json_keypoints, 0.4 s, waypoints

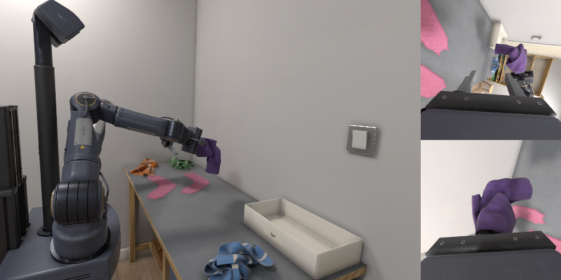R 553 84 1046, 79 49 -36, -35 -12 -93, 4. L 502 301 1006, 24 -88 -42, 11 -40 91, 66. Base. Camera 94 -906 1231, 44 89 -14, 90 -44 4
{"right": {"points": [458.3, 24.7, 1089.8, 557.3, 85.3, 1057.2, 549.0, 82.5, 1035.2]}, "left": {"points": [473.6, 405.8, 1055.8, 507.1, 283.4, 1044.5, 497.3, 317.9, 966.6]}, "base": [0.0, 0.0, 0.000]}

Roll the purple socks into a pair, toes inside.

{"right": {"points": [453.3, 31.2, 1091.5, 549.8, 95.8, 1059.5, 544.1, 91.9, 1040.7]}, "left": {"points": [473.5, 405.8, 1055.5, 507.0, 283.4, 1044.1, 497.3, 318.0, 966.3]}}
